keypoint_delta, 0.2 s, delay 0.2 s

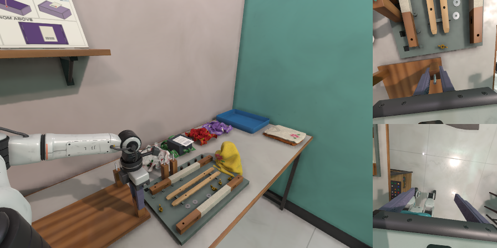R 356 192 27, 0 100 0, 66 0 -75, 128. L -177 526 465, 0 100 0, 66 0 -75, 27. Base. Head 49 24. Camera 608, 0 41 91, 100 0 0

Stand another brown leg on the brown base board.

R500500500 L500501500511500487489500513 B500500500
